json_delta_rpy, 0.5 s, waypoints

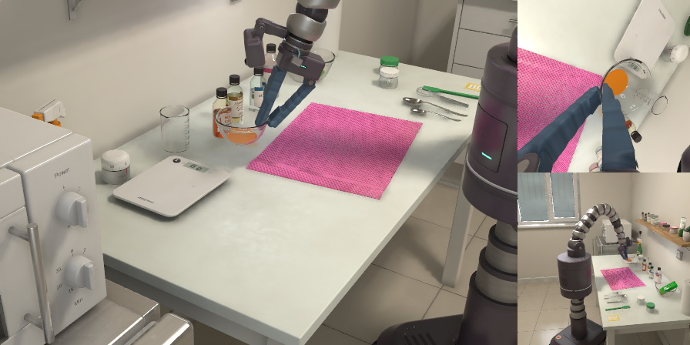R 607 -156 864, 35 -4 -94, 93 -8 35, 6. Camera 954 1206 1495, -21 -85 -48, -97 23 3

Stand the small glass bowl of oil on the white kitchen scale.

{"arm": {"position": {"x": 156.7, "y": 76.0, "z": -4.3}, "rotation": {"roll": 0.2, "pitch": -0.9, "yaw": 0.0}, "grip": 0.00}}
